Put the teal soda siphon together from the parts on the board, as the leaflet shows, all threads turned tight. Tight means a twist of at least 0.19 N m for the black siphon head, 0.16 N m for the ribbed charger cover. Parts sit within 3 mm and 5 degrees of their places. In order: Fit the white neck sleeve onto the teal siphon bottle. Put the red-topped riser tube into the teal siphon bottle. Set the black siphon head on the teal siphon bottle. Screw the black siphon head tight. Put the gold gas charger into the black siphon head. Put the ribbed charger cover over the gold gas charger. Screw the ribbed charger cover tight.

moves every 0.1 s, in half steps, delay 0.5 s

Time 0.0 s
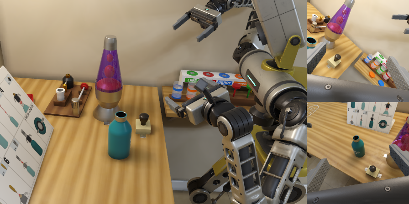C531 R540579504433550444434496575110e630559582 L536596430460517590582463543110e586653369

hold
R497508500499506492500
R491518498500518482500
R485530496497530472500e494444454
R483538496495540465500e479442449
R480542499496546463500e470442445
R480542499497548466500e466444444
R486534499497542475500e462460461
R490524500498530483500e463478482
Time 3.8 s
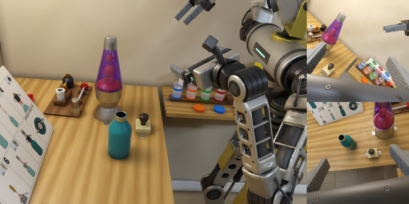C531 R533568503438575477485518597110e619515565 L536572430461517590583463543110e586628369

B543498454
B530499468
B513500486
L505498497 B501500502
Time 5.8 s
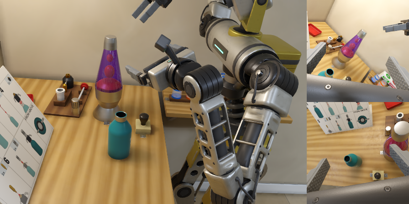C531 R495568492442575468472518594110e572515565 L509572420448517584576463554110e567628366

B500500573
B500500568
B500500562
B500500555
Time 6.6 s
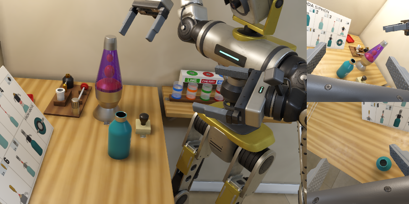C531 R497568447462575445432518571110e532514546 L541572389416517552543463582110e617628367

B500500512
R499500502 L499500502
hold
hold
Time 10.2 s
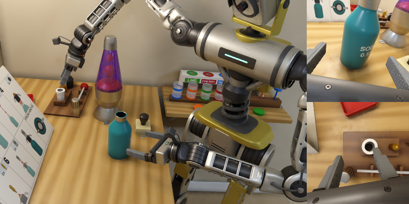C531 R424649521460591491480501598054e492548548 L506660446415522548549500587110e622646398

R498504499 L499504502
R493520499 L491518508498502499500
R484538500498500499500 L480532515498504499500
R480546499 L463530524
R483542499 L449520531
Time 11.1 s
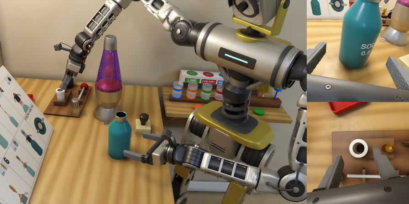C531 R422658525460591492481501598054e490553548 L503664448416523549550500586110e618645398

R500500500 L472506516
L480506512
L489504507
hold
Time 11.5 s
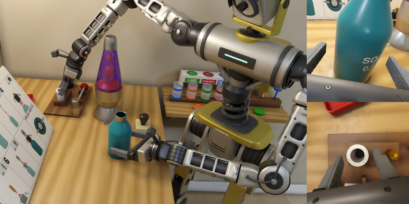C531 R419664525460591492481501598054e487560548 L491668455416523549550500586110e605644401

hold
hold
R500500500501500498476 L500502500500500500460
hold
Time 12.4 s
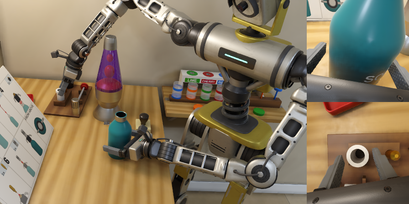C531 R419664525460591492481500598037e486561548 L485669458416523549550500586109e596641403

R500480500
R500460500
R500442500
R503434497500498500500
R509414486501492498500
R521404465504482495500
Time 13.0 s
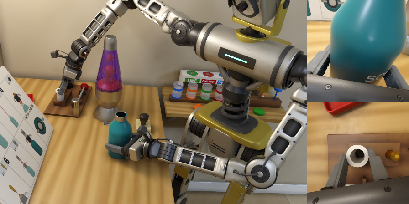C531 R419664525460591492481500598037e486561548 L485669458416523549550500586082e596641403

R539418434505464491500
R556444406506448489500
R563456394506440489500
R568456395505438491500
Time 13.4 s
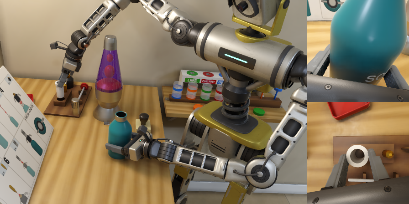C531 R419653524460591492481500598037e490553549 L485669458416523549550500586082e596641403

R575458399502436491500
R586464405499434492500
R597468414497432495500
R606472424495432496500
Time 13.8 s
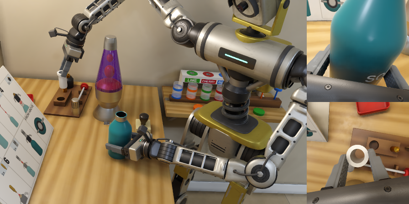C531 R427636511467594487457498590037e497545550 L485669458416523549550500586082e596641403

R616476434491434498500
R621482444488436498500
R619486453487438500500
R611488459487442503500
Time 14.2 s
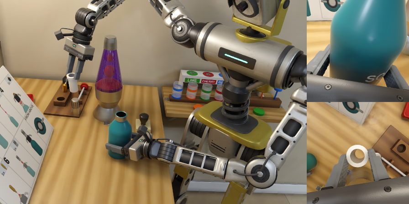C531 R443627490482596477421500561037e498544551 L485669458416523549550500586082e596641402

R586490467487456503500
R560492477492472501500
R530498488496486499500
hold
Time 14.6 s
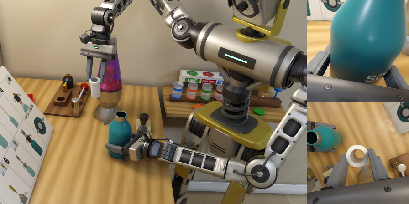C531 R468622476497594467401502516037e501545554 L485669458416523549550500586082e596641402

R500500500
hold
R501500496
R505502475
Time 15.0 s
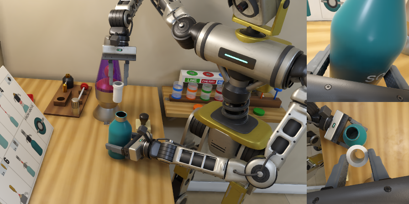C531 R487619469507591460402500482037e503548557 L485669458416523549550500586082e596641402

R510506454
R510508444e432554470
R510508446e434564470
R506510464
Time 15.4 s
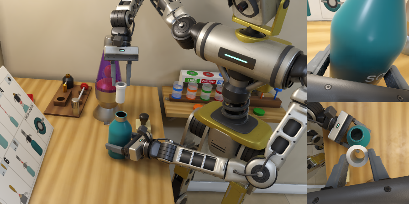C531 R488619468508591460402500480037e503548557 L485669458416523549550500586082e596641402

R503516484
R501520496
R502522501
R502530501
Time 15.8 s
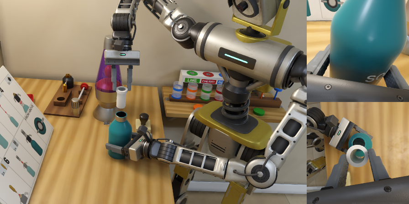C531 R490620460509591460402500480037e493554552 L485669458416523549550500586082e596641402

R500542503
R499560502
R500572500
R498562499
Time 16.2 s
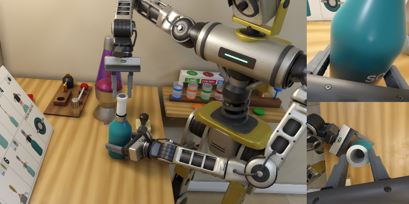C531 R490623455508591460402500480037e487562549 L485669458416523549550500586082e596641402

R500550500
hold
R501518498
hold
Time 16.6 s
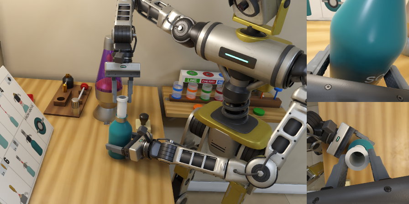C531 R491629455508591458402500480037e486562548 L485669458416523549550498587082e595640401

R498514499
R497512500
R496498507
R493480515503502500500
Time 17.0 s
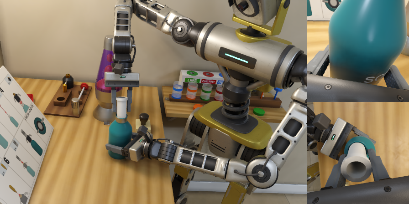C531 R491637455508591459402500480037e484566547 L486669458416523549550499587082e596641402

R483458527504510495500
R469444542506520492500 L502498501500500500500
R454436556510528490500
R445436564513538490500 L500498500
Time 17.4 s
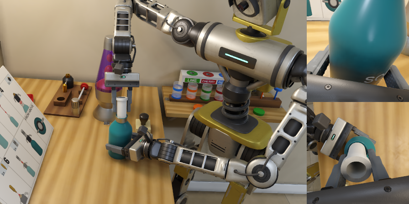C531 R491637456508591459402500480036e484565547 L485669458416523549550499587082e596641402

R442452558516550487500
R442478546520560485500
R449516525520566485500
R458550504520568488500
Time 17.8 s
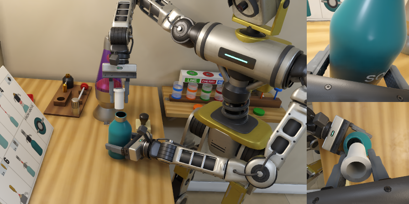C531 R487629461508592461401503488036e491554550 L485669458416523549550500586082e596641403

R466570491519568490500
R470576486519570492500
R471576484517572495500
R471576484515570497500
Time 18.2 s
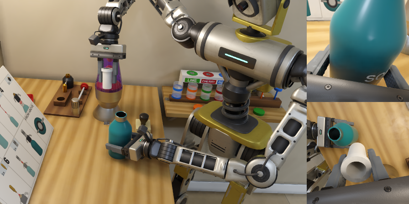C531 R474619473505595470404512524036e500544552 L485669458416523549550500586082e596641403

R475572487513564500500e452550458
R478564489512558502500e461528450
R480566489510550503500e463502428
R485580490509540502500e463502418
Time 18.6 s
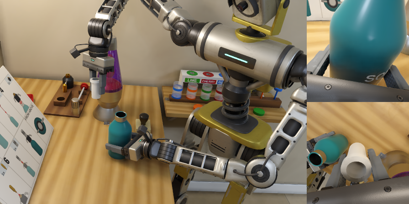C531 R466632473501599483429512570036e488546543 L485669458416523549550500586082e596641403

R492592494504528501500e467518424
R498594499502514501500
R502584501500504500500
R503568503
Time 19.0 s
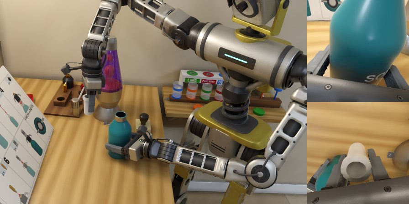C531 R461648470496600495470504595036e477555533 L485669458416523549550500586082e596642403

R502546501
R502522501
hold
hold
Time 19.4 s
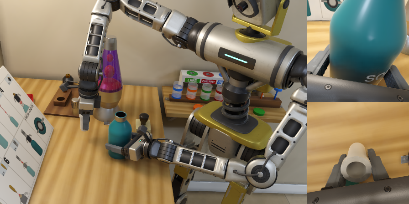C531 R458666468494600500491499600036e470558516 L485669458416523549550500586082e596641403

hold
R500502500
R500504500
R500504500
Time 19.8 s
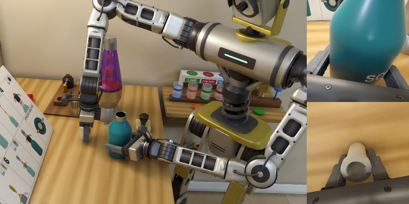C531 R458677468495600500491499600036e468563510 L485669458416523549550500586082e596641403

R500502500500500500518
hold
hold
hold
R500498500
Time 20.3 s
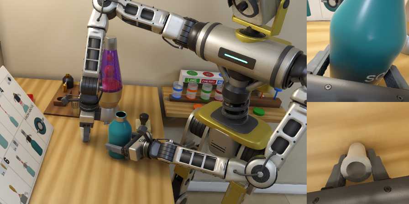C531 R458677468495600500491499600036e468563510 L485669458416523549550500586082e596641403

R499484502500500497500
R497470500
R497464500499500494500
R498464499501500493500
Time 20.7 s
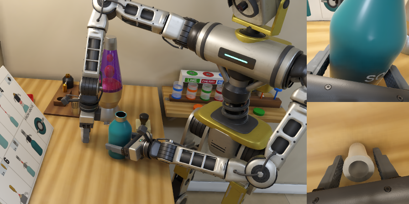C531 R458677468495600500491499600054e468563509 L485669458416523549550500586082e596641403

R496466499
R497472497500500497500
R498484499
hold
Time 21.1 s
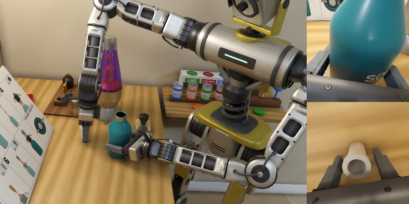C531 R458674469496600500491500600054e468562512 L485669458416523549550500586082e596641403

hold
hold
R500500500500500500475
hold
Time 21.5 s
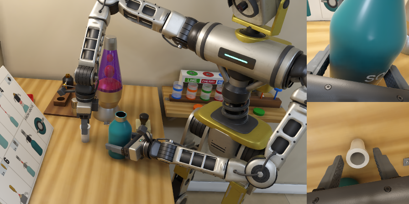C531 R457667468500600500491500600054e470560516 L485669458416523549550500586082e596641403

hold
hold
R502484501
R500454500500500500492
R500426500
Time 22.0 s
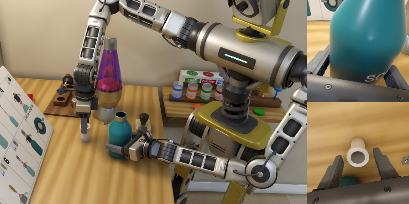C531 R457667468500600500491500600050e470560517 L485669458416523549550500586082e596641403

R502410501
R503402500
R507400498501498498500e524480537
R518396494501492498500
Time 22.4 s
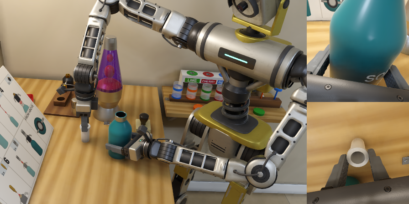C531 R457665468500600500491500600036e470559517 L485669458416523549550500586082e596641403

R530390488500486500500
R545396483502480501500
R563416477503474500500
R575446471501470498500
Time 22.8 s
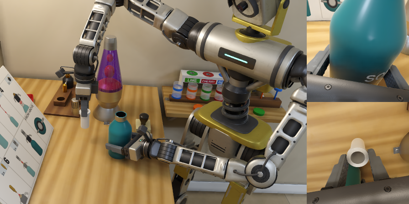C531 R457647468500600500491500600036e475554527 L485669458416523549550500586082e596641403

R581478468498466499500
R583498467498464499500
R583506467498464499500
R568514473500472500500
